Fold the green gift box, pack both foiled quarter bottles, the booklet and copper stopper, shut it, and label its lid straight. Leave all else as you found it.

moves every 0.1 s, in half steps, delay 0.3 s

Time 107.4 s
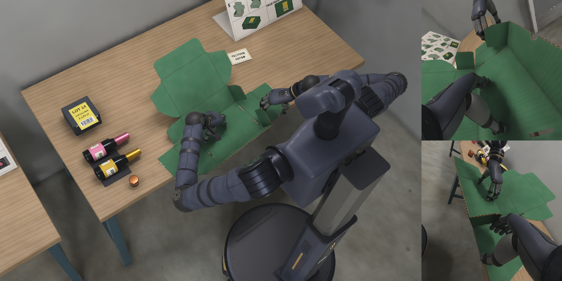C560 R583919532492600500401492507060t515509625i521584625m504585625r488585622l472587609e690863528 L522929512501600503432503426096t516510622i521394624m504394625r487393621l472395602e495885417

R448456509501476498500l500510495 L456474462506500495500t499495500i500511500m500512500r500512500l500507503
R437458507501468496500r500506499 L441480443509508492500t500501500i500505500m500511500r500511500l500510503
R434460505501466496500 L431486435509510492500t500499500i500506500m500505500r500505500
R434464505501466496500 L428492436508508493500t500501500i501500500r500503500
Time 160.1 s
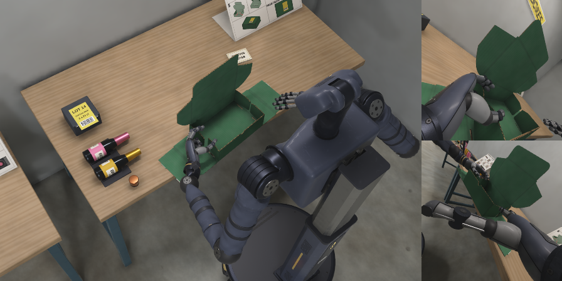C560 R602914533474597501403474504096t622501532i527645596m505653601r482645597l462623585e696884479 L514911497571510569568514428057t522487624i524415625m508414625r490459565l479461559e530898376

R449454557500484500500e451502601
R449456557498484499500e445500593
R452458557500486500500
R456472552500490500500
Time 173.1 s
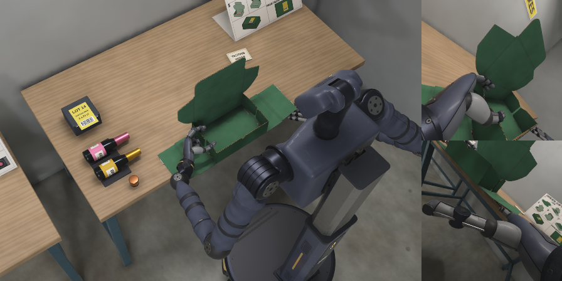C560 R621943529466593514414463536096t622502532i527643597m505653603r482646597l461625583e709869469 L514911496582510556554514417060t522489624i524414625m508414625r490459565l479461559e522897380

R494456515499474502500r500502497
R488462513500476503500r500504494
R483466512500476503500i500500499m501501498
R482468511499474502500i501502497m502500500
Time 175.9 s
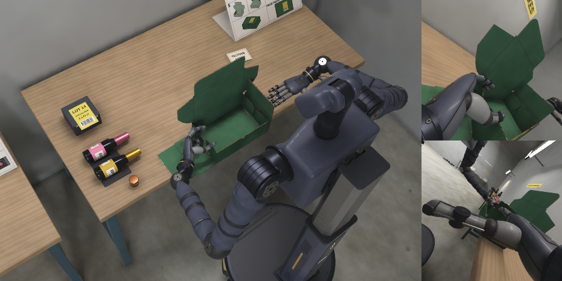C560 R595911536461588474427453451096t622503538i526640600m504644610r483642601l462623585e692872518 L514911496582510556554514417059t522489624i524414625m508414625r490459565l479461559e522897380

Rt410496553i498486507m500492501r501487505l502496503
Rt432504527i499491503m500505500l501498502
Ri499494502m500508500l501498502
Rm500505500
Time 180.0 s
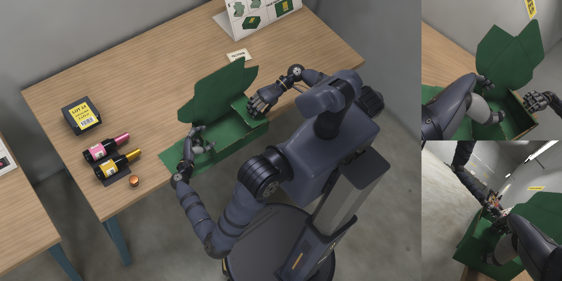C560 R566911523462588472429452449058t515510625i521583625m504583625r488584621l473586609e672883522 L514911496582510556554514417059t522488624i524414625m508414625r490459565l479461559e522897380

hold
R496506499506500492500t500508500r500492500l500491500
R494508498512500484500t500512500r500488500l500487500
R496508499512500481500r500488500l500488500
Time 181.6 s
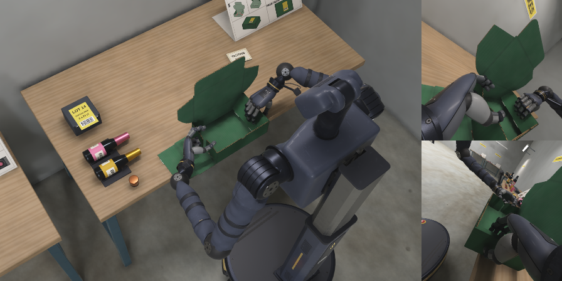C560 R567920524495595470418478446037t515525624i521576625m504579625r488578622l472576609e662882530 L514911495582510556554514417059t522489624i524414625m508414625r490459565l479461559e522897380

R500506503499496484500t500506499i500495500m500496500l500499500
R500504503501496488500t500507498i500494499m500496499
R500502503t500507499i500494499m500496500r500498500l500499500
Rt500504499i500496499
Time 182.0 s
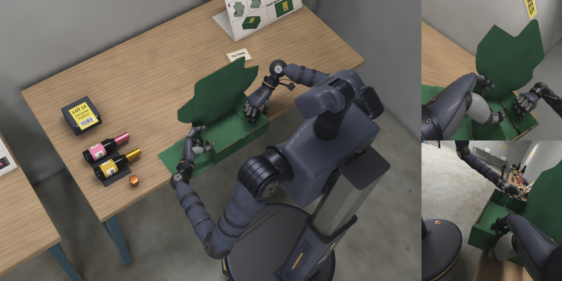C560 R568921525509594467417489445030t515529623i521573625m504576625r488577622l472575609e656880533 L514911495582510556554514417059t522489624i524414625m508414625r490459565l479461559e522897380

R499500502t500502500 L499500502
Rt500502500i500496500m500498500r500499500
Rr500499500
Rt500504499m500498499
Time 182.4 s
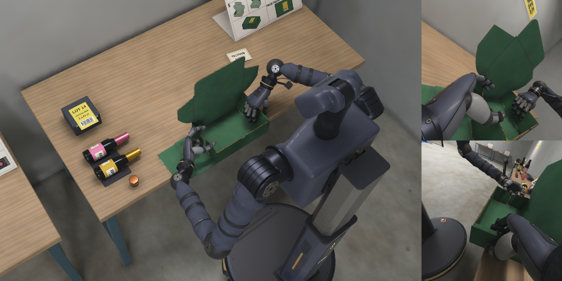C560 R568921525513594468418492444023t516533623i521570625m504573625r488576622l472574609e655880533 L514911496582510556554514417059t521489624i524414625m508414625r490459565l479461559e522897379

R500500500t500505499i500496499m500497499r500499500
R500502500r500499500
R502504501501498496500m500498500
R503506500502498491500t500505499r500499500
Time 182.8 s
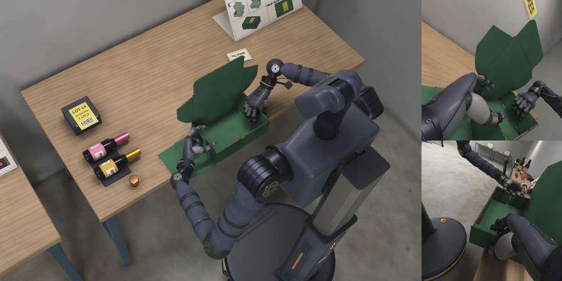C560 R568921525513594468418492444023t516533623i521569625m504572625r488575622l472574609e655880533 L514911496582511556554514417061t520490624i524414625m507414625r490459565l479461559e522897379

R503506500501496488500i500496499m500498500r500499500
R502506501501496488500t500504499
R502506501501496488500t500504499m500498500r500499500
R502506501502496487500t500505499i500496500r500498500l500499500
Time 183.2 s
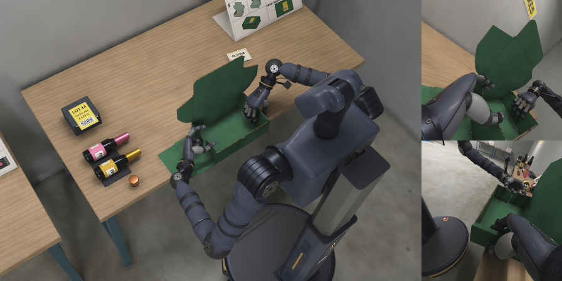C560 R569922525519593469419497442019t516535623i521568625m504570625r488573622l472574609e653880534 L514911496582510556554514417061t519490624i524414625m507414625r490459565l479461559e522897379

R501506498506496489500t500504499
R500506497508496493500t500504498i499495499m500497499
R498508499509494494500t500504499r500499500
R498508499509496494500t500503499m500498500r500499500
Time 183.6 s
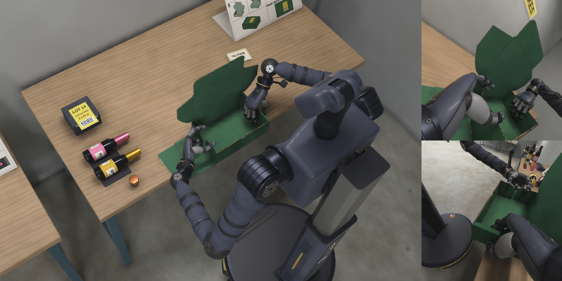C560 R569923525528592472420506440014t516538622i521566625m504568625r488572622l472573609e649879536 L514911496582510556554514417061t520490624i524414625m507414625r490459565l479461559e522897379

R500508500508496496500t500504499
R500508500505496496500r500499500
Rt499504499i500497500r500499500
R502506501501500498500t499503499
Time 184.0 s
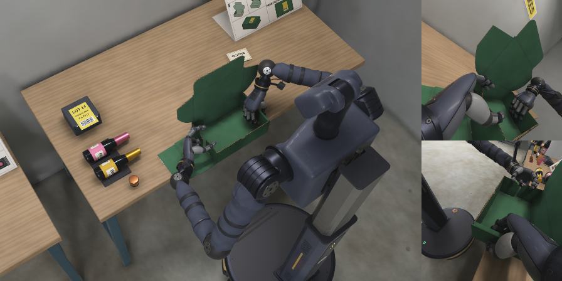C560 R569924525532592478423512438013t516538622i521565624m504567625r488570622l472573609e647878536 L514911496582510556554514417061t519490624i524414625m507414625r490459565l479461559e522897379

Rr500499500
Rt499502500i500498500
Rt500507498i500495499r500499500l500499500
R502504501t501518493i500489497m500496499r500497499
R502502501t503528486i499483494m500492497r500496499l500498500
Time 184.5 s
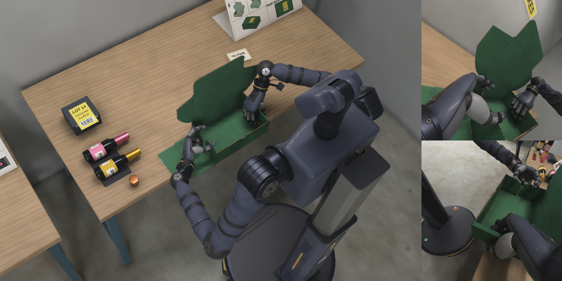C560 R569924525534592480423514437014t516537623i521565625m504567625r488569621l472573609e647878537 L514911496582510556554514417061t519490624i524414625m507414625r490459565l479461559e522897379

Rr500496499l500498500
Rt503523488i499484494m500493498l500498500
Rm500494498r500498500l500498500
Rr500498500l500498500
Rt503524488i500483494m500493498l500498500
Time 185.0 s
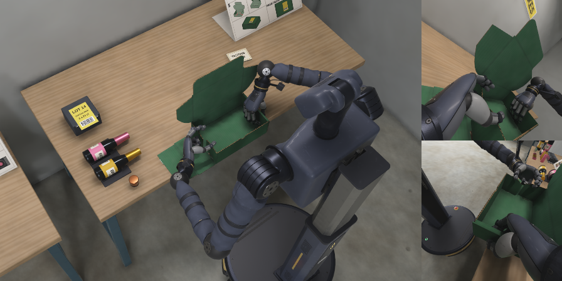C560 R570924525534592480423514437005t515543621i520562624m504563624r488564620l473570609e647878536 L514911496582511556554514417061t519490624i524414625m507414625r490459565l479461559e522897379

Rr500498500l500498500
R497500500499500502500
R498498499496502502500
R500498500496502502500t503525487m501493497r500498500l500498500
R499498502496502502500
R499498502496502502500
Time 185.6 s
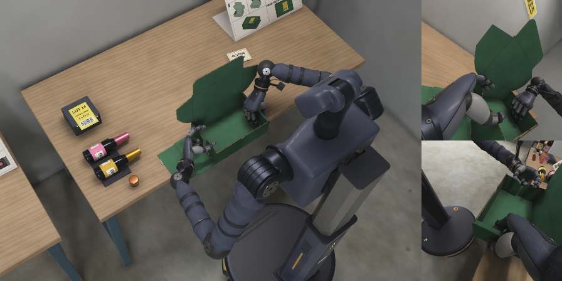C560 R570924525533592478423512438004t515542622i520561624m504562624r488563621l473568609e647878536 L514911496582510556554514417061t519490624i524414625m507414625r490459565l479461559e522897379

R500498500496502502500i500483494m500492497r500497499l500498500 L500506500
R500498500
R500496500496502502500
R499496502496502502500t503525487i499482493l500498500
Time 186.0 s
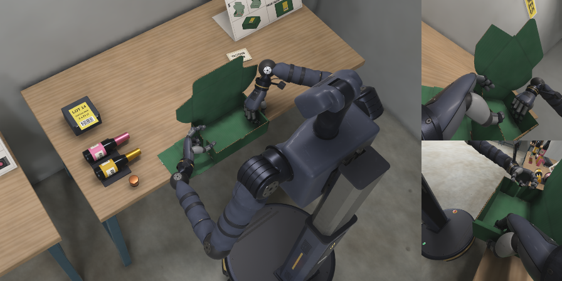C560 R570923525531592475422509438004t515543621i520562625m504562624r488562621l473566609e648879536 L514911496582510556554514417061t520490624i524414625m507414625r490459565l479461559e522897379

R499498502496502502500
hold
Rr500497499l500498500
hold
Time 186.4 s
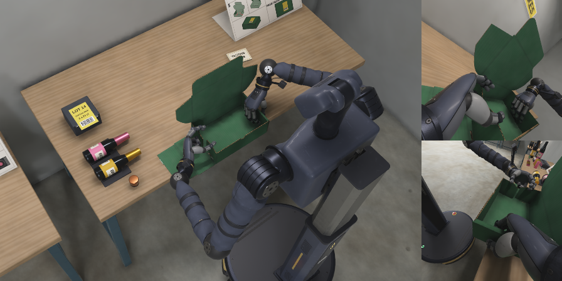C560 R570923525529592472421506439004t515543622i521561625m504562624r488562621l473563609e649879536 L514911496582510556554514417061t520490624i524414625m507414625r490459565l479461559e522897379

hold
Rl500498500
hold
hold
R499498502m501492496l500498499
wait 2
R499504502496504502500
R500508503494504505500t502523489i500484494m500493497l500499500
R500508503491506506500t502522490i500486495
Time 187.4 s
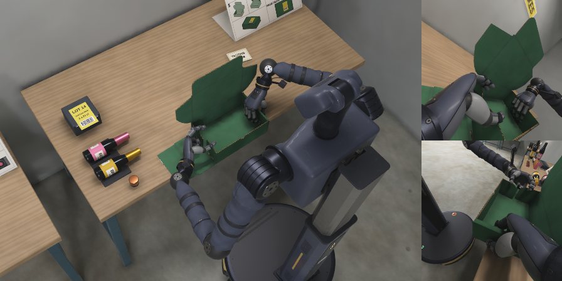C560 R570923525529592473421506439004t515542622i520561625m505561624r487561621l472560609e649879536 L514911496582510556554514417061t520490624i524414625m507414625r490459565l479461559e522897379

R500508503491506506500t502521490m500494497
R502514501491506506500i499488496m500495498
R503520502490508503500t502522490i499489496
R503526502492508501500t501521490r500499500
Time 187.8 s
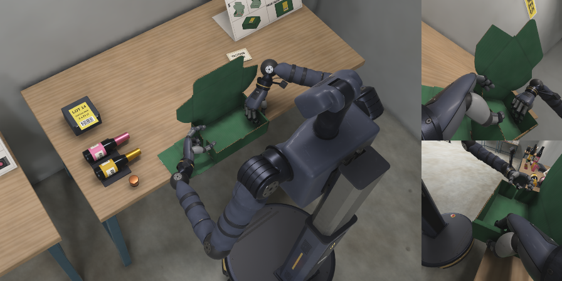C560 R569924525525592469420501440004t515541622i521560625m505560624r487561621l472560609e650880535 L514911496582510556554514417061t520490624i524414625m507414625r490459565l479461559e522897379

R503530502t503523489i499488495m500497499
R503530502
Rt502523490i500489496
hold
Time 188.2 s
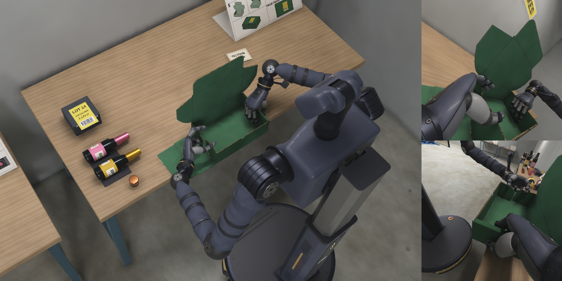C560 R569924525522592468420498440004t516540623i521559625m505559623r487559620l472559609e650880534 L514911495582510556554514417060t519489624i524414625m507413625r490459565l479461559e522897380

hold
R506532502
R506536502
R506538502
R506540502t500523490r500499500
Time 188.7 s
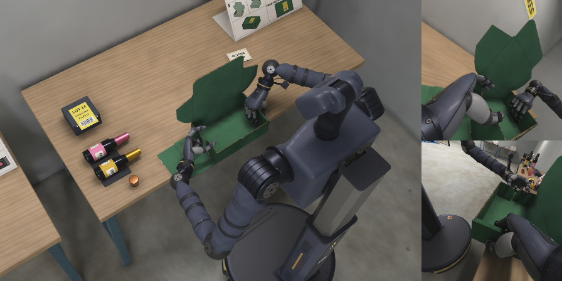C560 R569924525521593469420498440004t518540623i522558624m505559623r487559620l472559609e650880534 L514911495582510556554514417059t519488624i524414625m507413625r490459565l479461559e522897380

R506540502
R507540500
hold
Rr500499500
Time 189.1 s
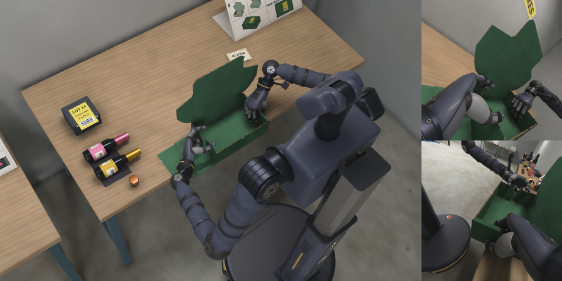C560 R569925525520593470420498439004t519539623i522558624m505559623r487559620l472559609e650880534 L514911495582510556554514417059t519488624i524414625m507413625r490459565l479461559e522897380

hold
hold
Rt500512495i499495498m500499499
Rt500501500i500500501m500500501r500501500l501500500
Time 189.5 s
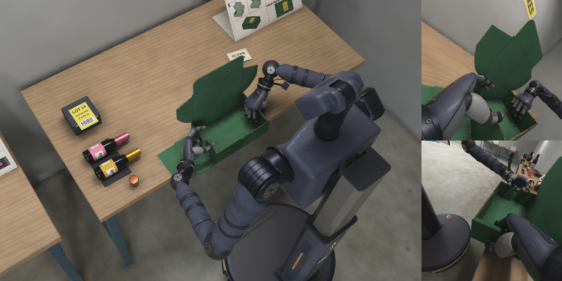C560 R569925525520593470420498439004t519539623i522558624m505559623r487558621l472559609e650880534 L514911495582510556554514417059t519488624i524414625m507413625r490459565l479461559e522897380

Rt500499500i500502500m500502500r500502500l500502500
R509536502t499498500i500503500m500503500r500504500l500503500
Rt499498499i500504500m500505500r500504500l500505500
Rt498492500i500509501m500509501r500508500l500509500
Rt497481500i500517501m500516502r500511501l501516501
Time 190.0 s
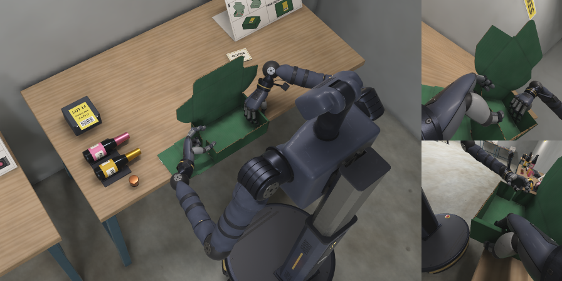C560 R568926525518594470420497440010t519535624i522559624m505560623r487560621l471560609e651881534 L514911495582510556554514417059t519488624i524414625m507413625r490459565l479461559e522897379

Rt496471500i500524501m500518502r500517501l501524501
Rt497471500i500527500m500522502r500522502l501522499
Rt499475500i499525499m500525501r500530500l501522494
Rt500482499i499517499m500524499r500521500l502516493
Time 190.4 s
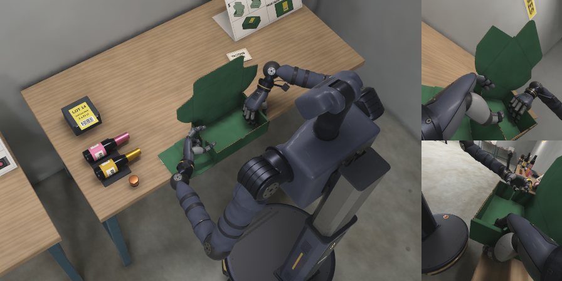C560 R568926525517594470419496441044t517517624i522577626m504576625r487573621l470578610e651881533 L514911495582510556554514417060t519489624i524414625m507414625r490459565l479461559e522897379

Rt500489499r500513499
Ri500505499r500508499l501507496
hold
hold
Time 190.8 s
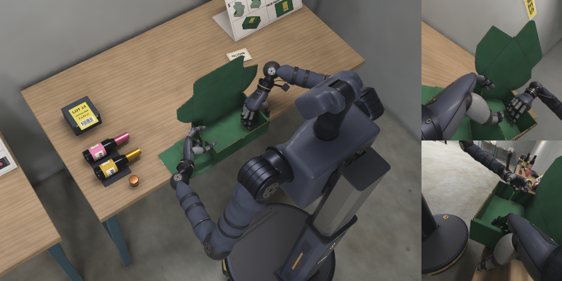C560 R568926525517594470419496441096t515490623i521603625m504604625r487601622l471601604e651881533 L514911495582510556554514417060t519489624i524414625m507414625r490459565l479461559e522897379

hold
R513520502
R513504502
R510488503489504492500
R506474505496504499500
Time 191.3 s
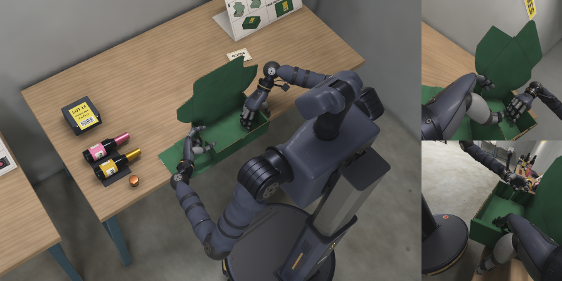C560 R568926525518594470419496441096t515488623i521606624m504606625r487607621l472601604e652881533 L514911495582510556554514417060t519489624i524414625m507414625r490459565l479461559e522897379

R500468507504504505500 L500498500
R496470505510504507500 L500488500
R494472505511504508500 L499478502
R495474506513504510500 L499472502t499502500r500500501l500500501
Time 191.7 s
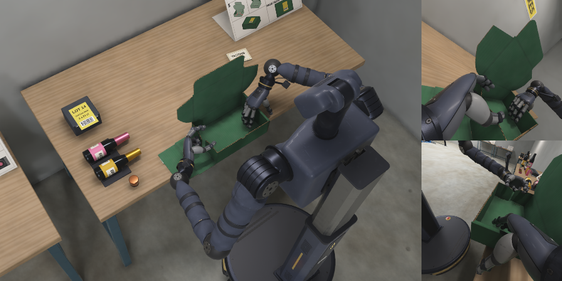C560 R569922526518593469418497442096t515488623i521606624m504606625r487607621l472602604e653879534 L514911496582511556554513417061t519490624i524414625m507414625r490459565l479461559e522897379

R495470506514504511500 L500470500
R495466504517504510500 L500470500
R492462501519504512500 L498472496500500503500
R490460503519504512500 L494476491500502507500
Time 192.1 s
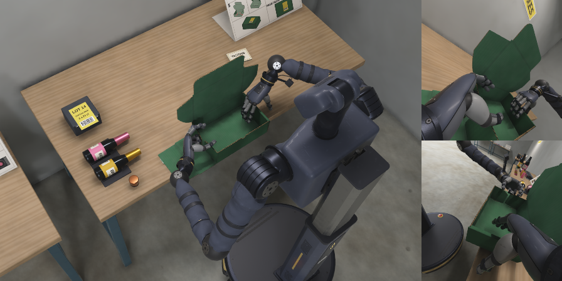C560 R568915528511597478417497445096t515488623i521606624m504606625r487607621l473602604e657877535 L514906496582511556554514417062t515492624i524414625m506414625r490459566l479461559e520895377

R482460501516506512500 L490482483496502515500
R466466495514508511500 L486490475495504524500
R444478485512510507500 L483496467493506530500
R421494475508510503500 L479498464490506533500e464458465
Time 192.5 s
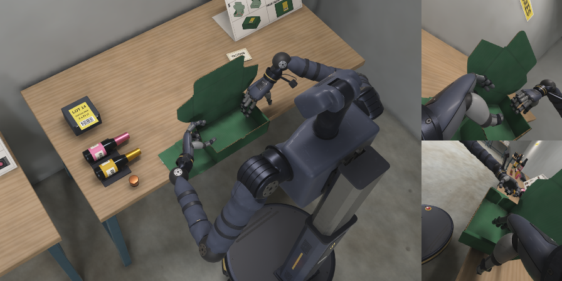C560 R565907529502600491415497447096t515488623i521606624m504606625r487607621l473602604e659875537 L513900494582514555553515417063t515492624i524414625m506414625r490459566l479461560e516892374

R418518476502510501500 L479500464492506534500e464454465
R434544481500508500500 L482498464493506532500e470456467
R460564487501504498500 L484498465492506534500
R484578495501502498500 L484496465492506534500
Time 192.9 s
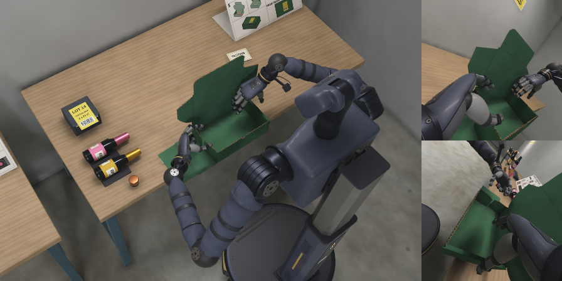C560 R549904525497600498411497454096t515488623i521606624m504606625r487607621l473602604e646878536 L509900486577539550544523413063t515492624i524414625m506414625r490459566l479461560e508883367

R497580500 L485498464490506533500
R500572500501500498500 L485500464490506533500
R500558500 L484498465493506532500
R500546500 L482498464493506532500
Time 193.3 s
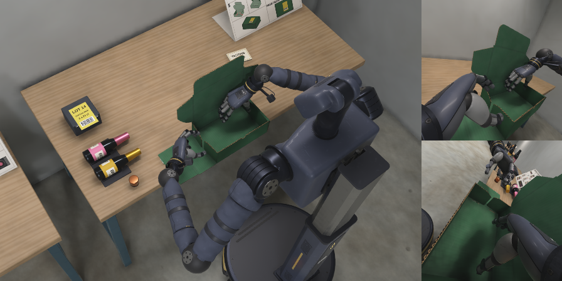C560 R543918524498600499410498456096t515488623i521606624m504606625r487607621l473602604e642884532 L505900479568558544535527410063t515492624i524414625m506414625r490459566l479461560e503873359

R500530500 L484500465492506534500
R502516501 L485500466490506533500
Rm499501501 L484500465490506533500
L482500467490506533500
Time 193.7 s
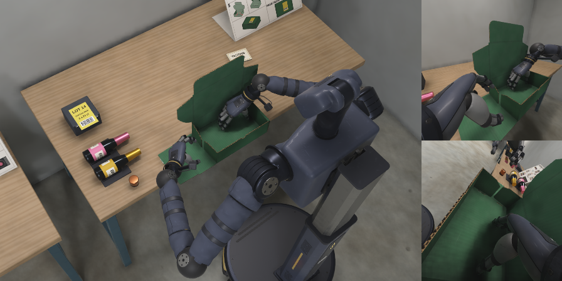C560 R543929524498600499410498456096t515488623i521606624m505606624r487607621l473602604e643886529 L500900470552577537524529407063t515492624i524414625m506414625r490459566l479461560e500862353

L486500472493504530500e503466480
L488502479496504522500e506478485
Rm499502502 L491502486496504515500e507490490
hold
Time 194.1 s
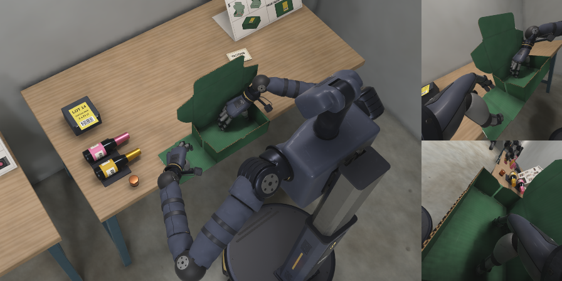C560 R543929524497600499410497456096t515487623i521606624m505606624r487607621l473602604e643886529 L496900462532590530513527405063t515492624i524414625m506414625r490459566l479461560e500853348

Rm498502501
Rt500502501m498502501
hold
Lt514513500i496497501m498485500r499502504l501501504
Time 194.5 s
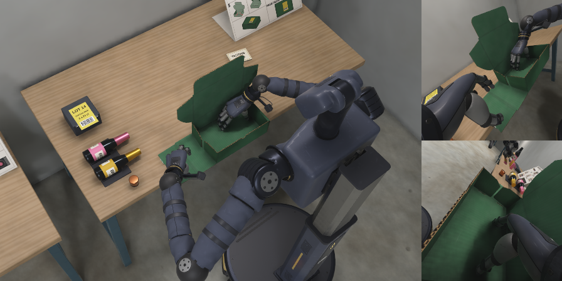C560 R543929524497600499410497456096t515487623i521606624m505606626r487607621l473602604e643886529 L495901459524593528509527404063t515492624i524414625m506414625r490459566l479461560e501852346

Rm498503500 Lt514515500i497485498r499499508l500499507
Lt513521497i499485498m498485499r498499508l498499507
Lt513521493i502485497m499485498r499498508l498499507
Lt513520491i503485496m500485497r499497508l499498507
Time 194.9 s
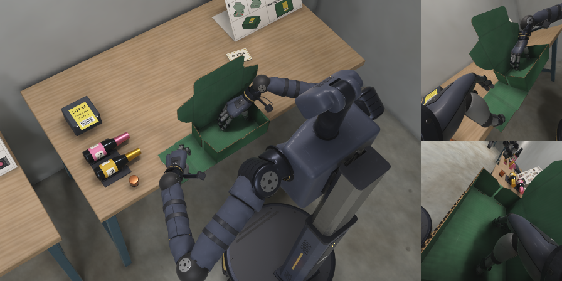C560 R543929524497600499410497456096t515488623i521606624m504605626r487607621l473602604e643886529 L495901459524593528509527404082t526503624i521409626m505403625r490461570l479462564e501852347

Rm498503500 Lt514517489i502485495m500485496r500496508l499497507
Lt515511490i501486494m500485495r500496508l499496507
Lt515509490i501486493m500485494r500495508l500496507
Lt514505491i501488493m500485493r500494508l500495507
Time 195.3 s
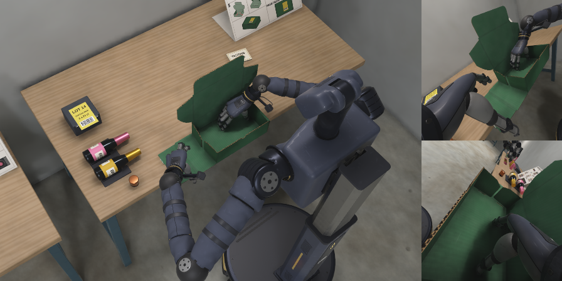C560 R543929524497600499410497456096t515488623i521606624m504606625r487607621l473602604e643886529 L495901459524593528509527404096t544525615i524386620m504383621r489456582l477459574e501852347

Lt514504491i501489493m500487493r500494508l500494506
Lt513502492i501492494m500491495r500493507l499494506
Rm498503500 Lt512500493i501494494m500493496r500492507l499494506
Lt512500491i501495495m500495497r499492507l500493506
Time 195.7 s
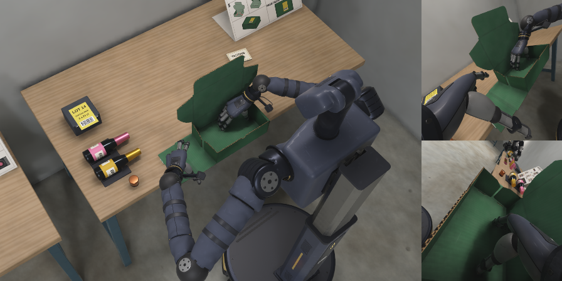C560 R543929524497600499410497456096t515488623i521606624m504606625r487607621l473602604e643886529 L495901459524593528509527404096t561530606i525372612m504366614r488450591l477453582e501852347

L502510491499498502500t512500490m500496498r499491506l500492505
L508528476499496504500t512498491i500495495m500496498r499490506l500492505
L514546458500496510500t509498494i500495495r500490505l499491504
L519560442502496514500t507498495i500495495m500496498r500489505l499491504e596534459
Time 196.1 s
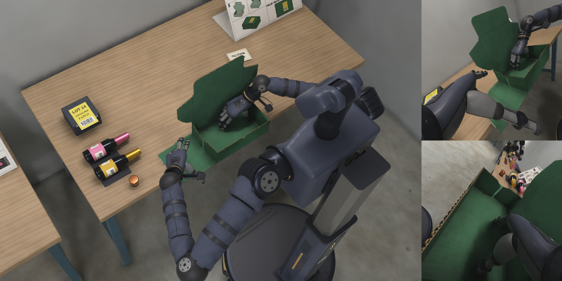C560 R543929524497600499410497456096t515488623i521606624m504606625r487607621l472602604e643886529 L495901458524593528509526404096t577529596i526368609m504358610r488440600l476445589e502852346

Rm497503501 L525568431501496516500t508498493m500496498r500489504l498491503e623544460
L526572429500494517500t510497491i501495495m500496498r499488503l498490503e636544470
R502514501m498504501 L525572431500494517500t509497492i501495495m500496497r499488503l498490502e640538483
L523574432501494516500t509496491i501495495m500495496r499488502l498490501e632528494
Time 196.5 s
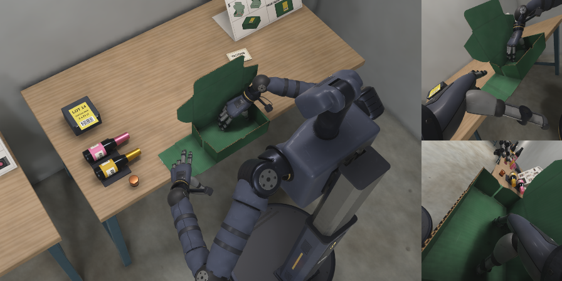C560 R543929524497600499410497456096t515487623i521606624m504606625r487607621l472602604e643886529 L499914446514595529510528405096t588526588i526366607m504353607r488427607l475433594e522859338

L520578440502494514500t510496488i500495495r499487501l498489501e605518504
L515582454503494512500t510497486i500495495r499487500l498489500e578520513
Rt501502500 L507584470504496508500t509496487i500495495m500499499r499487499l498489499e558534526
Rm499503499 L502586484506496502500t508496485i501496495m500498498r499488499l498489498
